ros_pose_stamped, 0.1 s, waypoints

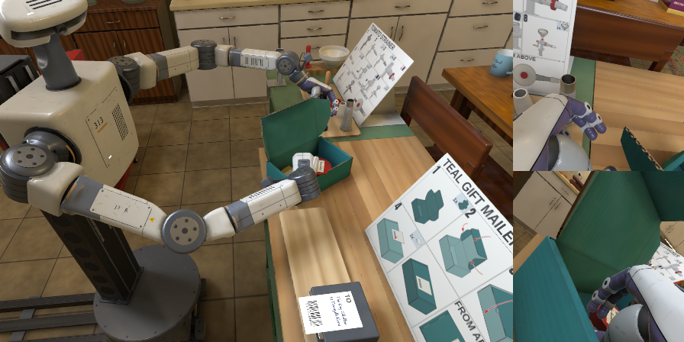R 632 128 43, 7 45 -89, -7 89 45, 16, tips 15 32 124, 24 63 125, 6 63 125, -10 40 66, -22 39 60. L 709 367 128, 25 -68 -69, -86 -48 16, 40, tips 14 -19 124, 23 -74 125, 6 -74 125, -10 -40 66, -22 -39 60. Base. Camera 622 -670 763, -12 74 -66, 99 13 -4
right_pose: {position: {x: 0.6317, y: 0.1280, z: 0.0434}, orientation: {x: -0.025, y: 0.971, z: 0.233, w: 0.042}}
right_gripper: {position: 0.0155}
right_thumb: {thumb_x: 0.0147, thumb_y: 0.0321, thumb_z: 0.1236}
right_index: {index_x: 0.0236, index_y: 0.0625, index_z: 0.1250}
right_middle: {middle_x: 0.0062, middle_y: 0.0626, middle_z: 0.1254}
right_ring: {ring_x: -0.0098, ring_y: 0.0402, ring_z: 0.0662}
right_little: {little_x: -0.0215, little_y: 0.0391, little_z: 0.0597}
left_pose: {position: {x: 0.7092, y: 0.3672, z: 0.1282}, orientation: {x: 0.809, y: -0.438, z: 0.294, w: 0.260}}
left_gripper: {position: 0.0402}
left_thumb: {thumb_x: 0.0145, thumb_y: -0.0191, thumb_z: 0.1241}
left_index: {index_x: 0.0232, index_y: -0.0743, index_z: 0.1253}
left_middle: {middle_x: 0.0061, middle_y: -0.0742, middle_z: 0.1254}
left_ring: {ring_x: -0.0099, ring_y: -0.0401, ring_z: 0.0659}
left_little: {little_x: -0.0216, little_y: -0.0393, little_z: 0.0595}
base: {forward: 0.0000, left: 0.0000, turn_left: 0.000}

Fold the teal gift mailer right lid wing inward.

right_pose: {position: {x: 0.6322, y: 0.1265, z: 0.0325}, orientation: {x: -0.022, y: 0.972, z: 0.229, w: 0.038}}
right_gripper: {position: 0.0324}
right_thumb: {thumb_x: 0.0157, thumb_y: 0.0161, thumb_z: 0.1266}
right_index: {index_x: 0.0237, index_y: 0.0628, index_z: 0.1253}
right_middle: {middle_x: 0.0059, middle_y: 0.0626, middle_z: 0.1254}
right_ring: {ring_x: -0.0100, ring_y: 0.0403, ring_z: 0.0656}
right_little: {little_x: -0.0213, little_y: 0.0391, little_z: 0.0600}
left_pose: {position: {x: 0.7110, y: 0.3677, z: 0.1268}, orientation: {x: 0.809, y: -0.439, z: 0.292, w: 0.260}}
left_gripper: {position: 0.0407}
left_thumb: {thumb_x: 0.0145, thumb_y: -0.0192, thumb_z: 0.1241}
left_middle: {middle_x: 0.0060, middle_y: -0.0744, middle_z: 0.1255}
left_ring: {ring_x: -0.0100, ring_y: -0.0404, ring_z: 0.0656}
left_little: {little_x: -0.0212, little_y: -0.0392, little_z: 0.0590}
base: {forward: 0.0001, left: 0.0000, turn_left: 0.000}
